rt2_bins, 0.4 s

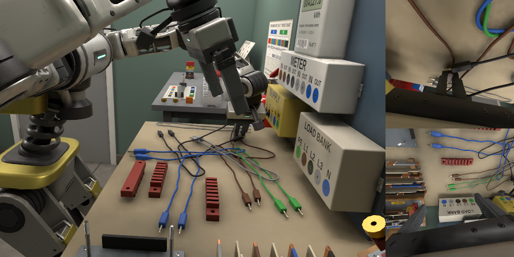R 386 -294 231, 42 7 -91, -18 98 0, 110. L 509 125 18, 0 50 -86, -100 0 0, 12. Base. Camera 306 -764 334, 5 95 -32, 100 -4 4

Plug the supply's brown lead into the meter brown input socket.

0 128 128 128 128 128 128 0 138 126 143 127 127 63 255 128 128 128
